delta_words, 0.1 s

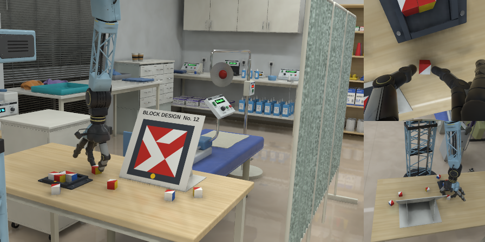R -331 520 1608, -3 100 3, -69 -5 72, 35, tips 0 -31 175, 30 121 160, 0 28 177, -30 121 160. Camera 559, 1 20 98, 100 -3 0

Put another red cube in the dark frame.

R down 5 tipaway 0 close 5t500503500i500497503m500496500r500496503
